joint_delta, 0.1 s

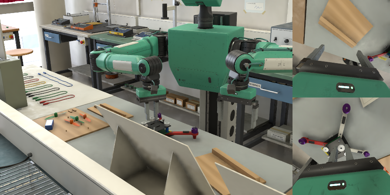R joints 89 13 -83 89 -92 96 -157, 577 34 118, 0 -1 -100, 80 -60 1, 23. L joints 105 63 -96 102 98 -95 -143, 564 384 171, 0 0 -100, -3 -100 0, 110. Torso joints 594. Base. Camera 1688 825 680, -76 -56 -33, -58 81 -4

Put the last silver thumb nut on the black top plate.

R489489494493493489485477 L500499500500500500500500 B500500500
